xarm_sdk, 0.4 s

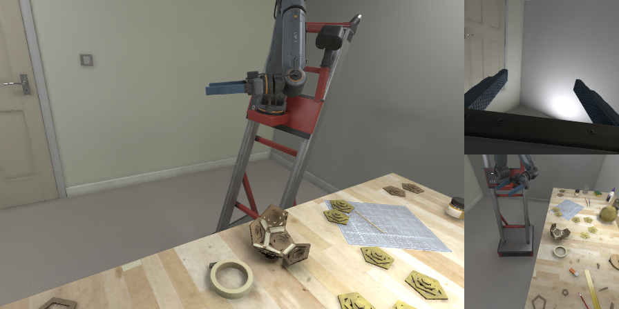R 538 131 372, 71 -68 -15, 70 71 6, 128. Camera 1121 815 521, -66 -64 -39, -72 69 8
arm.set_servo_cartesian([538.1, 130.6, 372.3, 158.0, 80.6, 113.9])
arm.set_gripper_position(850)

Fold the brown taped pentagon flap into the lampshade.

arm.set_servo_cartesian([541.7, 183.2, 344.8, 138.3, 69.6, 85.4])
arm.set_gripper_position(651)
